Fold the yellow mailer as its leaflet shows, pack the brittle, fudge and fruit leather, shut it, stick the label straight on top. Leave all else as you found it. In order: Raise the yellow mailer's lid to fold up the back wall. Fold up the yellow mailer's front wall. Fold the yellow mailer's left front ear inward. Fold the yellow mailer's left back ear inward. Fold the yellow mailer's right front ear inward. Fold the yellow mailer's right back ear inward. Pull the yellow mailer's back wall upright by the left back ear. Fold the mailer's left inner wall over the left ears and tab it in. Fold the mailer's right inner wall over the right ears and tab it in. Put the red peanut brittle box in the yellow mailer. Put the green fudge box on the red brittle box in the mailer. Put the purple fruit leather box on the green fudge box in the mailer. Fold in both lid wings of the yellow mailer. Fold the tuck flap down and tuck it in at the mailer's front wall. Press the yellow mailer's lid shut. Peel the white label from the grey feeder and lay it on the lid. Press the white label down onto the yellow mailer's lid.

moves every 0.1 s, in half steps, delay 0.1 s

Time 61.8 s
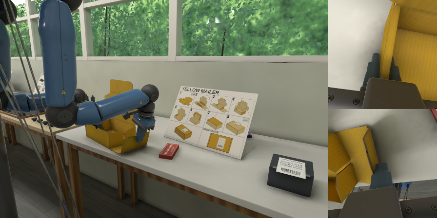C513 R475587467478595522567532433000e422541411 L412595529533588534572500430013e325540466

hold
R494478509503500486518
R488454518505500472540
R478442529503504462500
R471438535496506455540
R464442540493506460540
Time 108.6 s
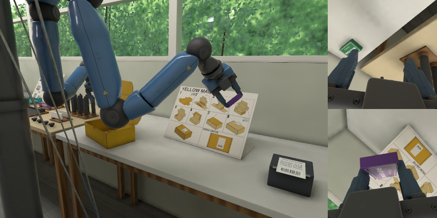C513 R564533432560570538424565498051e465540408 L395563580515593535401515504083e374541488

hold
L512508514494478491500
L524514527489454484500
L529516530487448483500
L529516530487448483500
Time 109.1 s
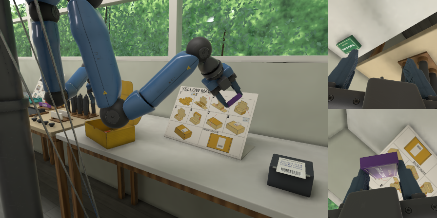C513 R564532432560570538424565498051e465540408 L399565584515593533404522481083e375541493

L529516532487448483500
L527514529487448483500
L527514529487446483500
L527516529489446484500
L529516530489448484500
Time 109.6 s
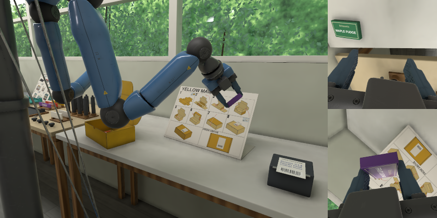C513 R564533432560570538424565498051e465540408 L406569591515595529427530438083e378540502

L529514530486446485500
L529516530486446485500
L529516530488448486500
L527514529488446486500
L527514529488446488500
